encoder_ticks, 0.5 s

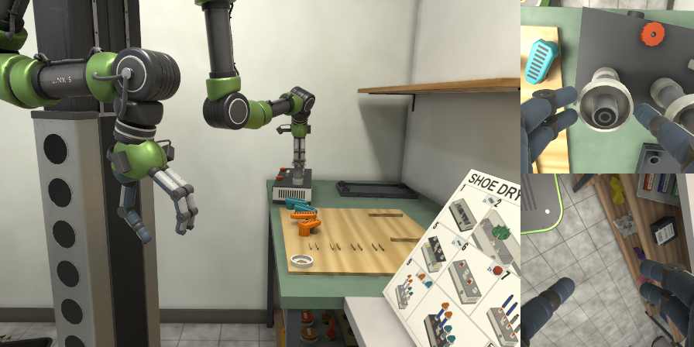R joints -1 -46 139 0 -111 1, 199 -219 191, 37 0 -93, 93 0 37, 60, tips 0 -39 145, 12 38 146, -12 38 146. L joints 66 -1 102 -25 -70 -138, 215 636 166, 1 1 -100, -28 96 0, 52, tips 0 34 145, 12 -35 147, -12 -35 147. Torso joints 791. Base. Camera 520 -685 396, -32 92 -21, 94 33 1
2040,1528,3627,2051,782,2056,60,0,-39,145,12,38,146,-12,38,146,2803,2041,3211,1760,1250,477,52,0,34,145,12,-35,147,-12,-35,147,791,0,0,2048

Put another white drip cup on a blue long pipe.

2042,1528,3627,2051,782,2054,60,0,-40,145,12,37,146,-12,37,146,2722,2002,3370,1723,1097,507,82,0,50,145,12,-49,147,-12,-50,147,791,0,0,2048
